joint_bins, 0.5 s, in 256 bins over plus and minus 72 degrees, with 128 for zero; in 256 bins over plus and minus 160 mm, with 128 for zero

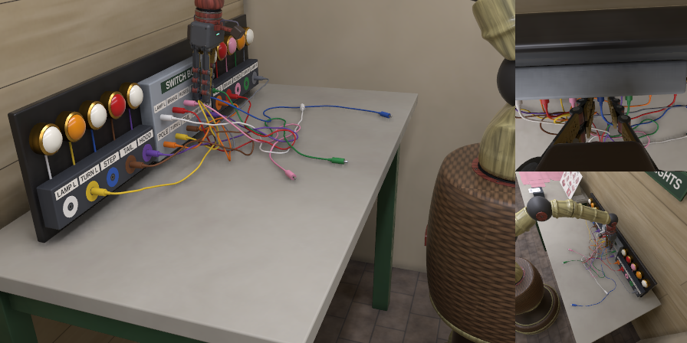R joints 5 29 18 67 1 57 -5, 769 -59 931, 14 0 -99, 0 -100 0, 27. Torso joints 97. Base. Camera 127 1161 1331, 35 -84 -42, -93 -37 -4

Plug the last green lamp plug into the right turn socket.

128 124 128 131 128 129 126 57 128 128 128 128
